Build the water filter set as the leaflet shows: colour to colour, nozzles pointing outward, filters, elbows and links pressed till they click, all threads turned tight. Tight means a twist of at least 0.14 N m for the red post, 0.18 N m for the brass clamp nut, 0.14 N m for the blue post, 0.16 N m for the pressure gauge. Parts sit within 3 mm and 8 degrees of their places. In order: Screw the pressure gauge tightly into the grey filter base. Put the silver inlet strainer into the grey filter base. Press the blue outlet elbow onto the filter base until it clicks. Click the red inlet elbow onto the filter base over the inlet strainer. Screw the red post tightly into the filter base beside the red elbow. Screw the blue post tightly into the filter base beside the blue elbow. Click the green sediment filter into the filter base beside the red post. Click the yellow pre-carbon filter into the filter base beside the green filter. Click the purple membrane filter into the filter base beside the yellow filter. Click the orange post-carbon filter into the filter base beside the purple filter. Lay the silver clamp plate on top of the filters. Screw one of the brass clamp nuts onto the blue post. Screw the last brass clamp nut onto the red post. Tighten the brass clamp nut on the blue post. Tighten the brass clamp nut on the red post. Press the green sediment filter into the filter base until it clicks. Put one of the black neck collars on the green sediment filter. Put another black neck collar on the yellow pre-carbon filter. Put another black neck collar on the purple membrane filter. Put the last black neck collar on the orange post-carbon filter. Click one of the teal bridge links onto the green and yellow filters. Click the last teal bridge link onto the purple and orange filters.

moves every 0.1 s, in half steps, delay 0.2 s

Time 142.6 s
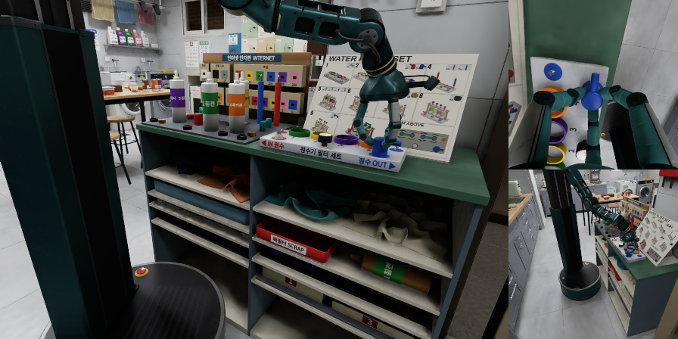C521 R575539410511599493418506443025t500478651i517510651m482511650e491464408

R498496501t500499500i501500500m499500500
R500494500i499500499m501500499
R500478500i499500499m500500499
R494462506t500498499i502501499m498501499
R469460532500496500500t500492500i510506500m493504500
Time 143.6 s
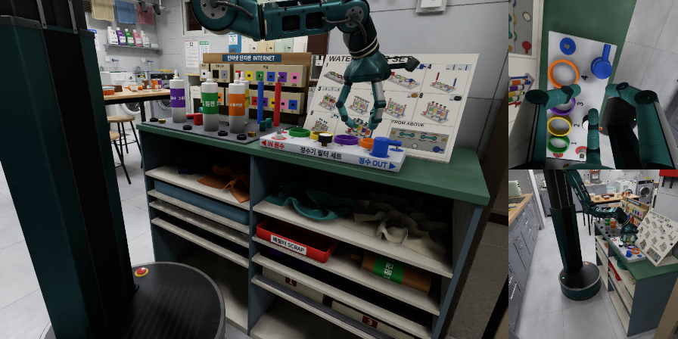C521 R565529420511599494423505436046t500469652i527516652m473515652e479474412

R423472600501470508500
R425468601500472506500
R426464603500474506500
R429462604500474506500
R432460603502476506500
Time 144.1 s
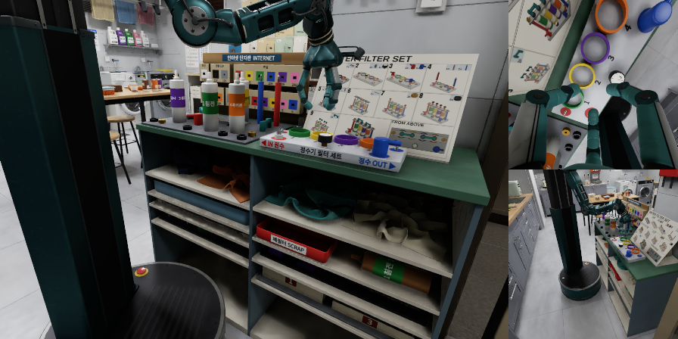C521 R544522446507600496443501418048t500468653i528516653m472516652e467479419

R432460601502478506500
R432458601501480504500
R427460600501480504500
R422462598501478504500
R418466593501478504500
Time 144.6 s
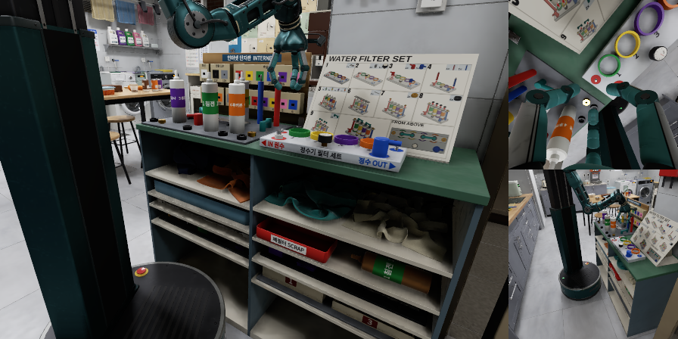C521 R525511473504600497461499408048t500468653i528516653m472516652e463480428

R412470586503478503500
R403478579503478503500
R393488570501478504500
R387498559501478504500
R381510547501476502500
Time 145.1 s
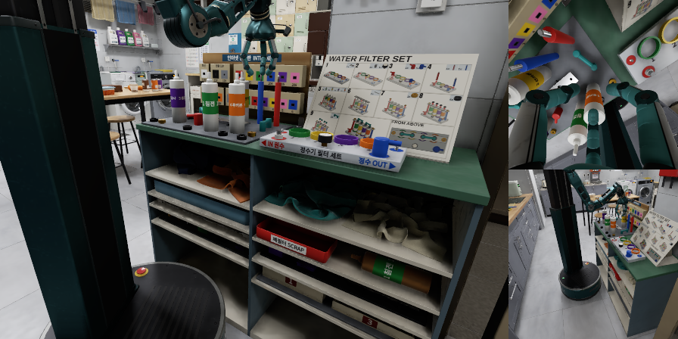C521 R502503496502600499481499402048t500468653i528516653m472516652e459478438

R379520535501474502500
R377530525501472502500
R379540518501468504500
R388556512501458504500
R404572511501452502500
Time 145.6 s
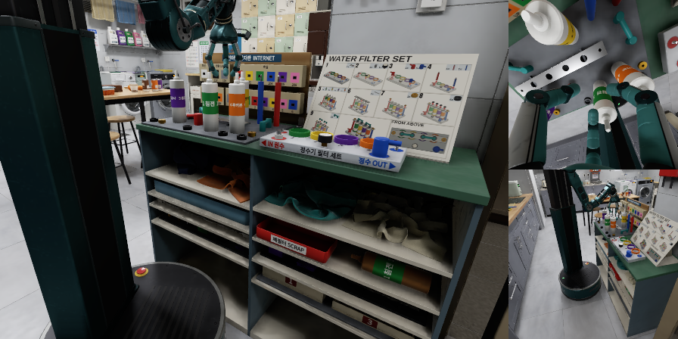C521 R471506508501600499503499400048t500468653i528516653m472516652e447481439

R436586506501456502500
R467588503501466502500
R490572501503480501500
R497550499
R502524499500498500500
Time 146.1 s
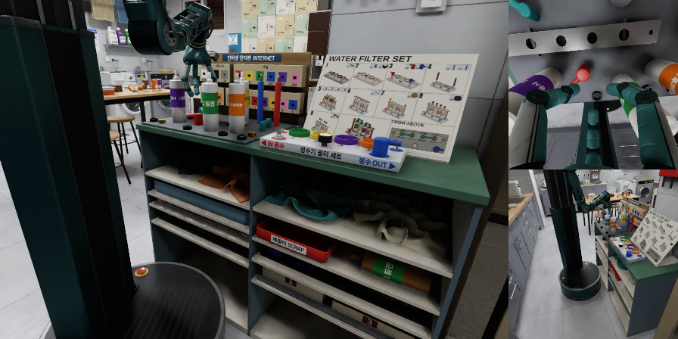C521 R450525510500600499539499408048t500468653i528516653m472516652e440483433

R502508499
hold
hold
R500498500
R500490500e499492498
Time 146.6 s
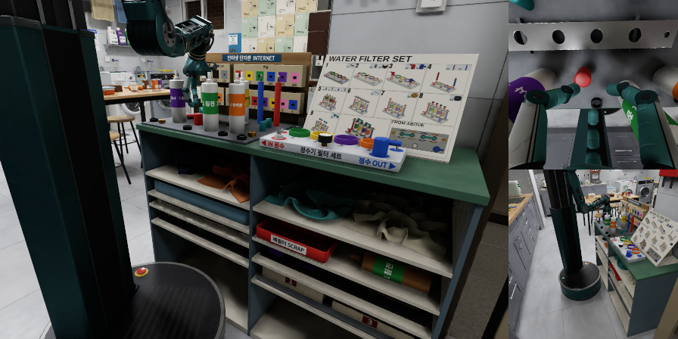C521 R450532510500600499543499409048t500468653i528516653m472516652e440484432

R500476500e499476498
R500458500e500462500
R500448500e500456500
R500448500e500456500
R500454500e500456500
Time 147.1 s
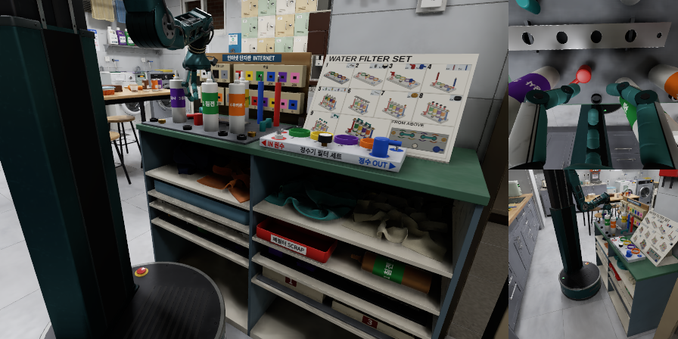C521 R450525510500600500542500409048t500468653i528516653m472516652e440479432

R500456500e500456500
R500458500e500456500
R500466500e499458498
R500482500e499470496
hold
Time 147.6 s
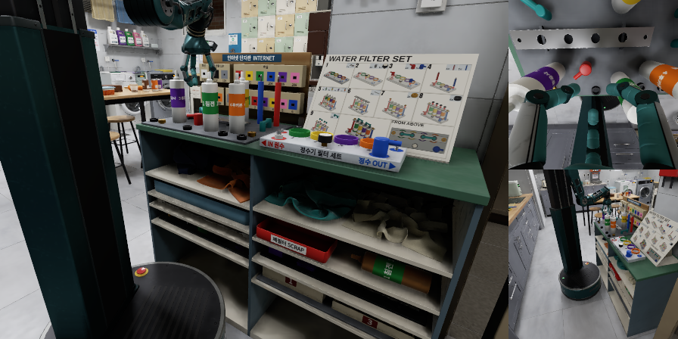C521 R450513510500600500542500409048t500468653i528516653m472516652e440468432

hold
hold
hold
R499504503
R498514505500498500500
R495538510500494500500
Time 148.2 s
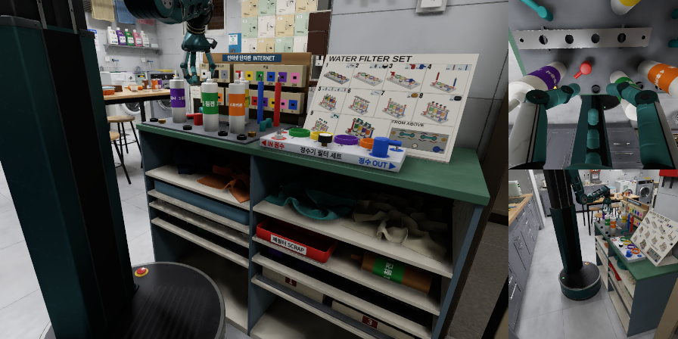C521 R450512510500600500542500409048t500468653i528516653m472516652e440464432

R493562515503490501500
R490574520500486500500
R489570523500484500500
R491554518502488499500
R496538508502492499500
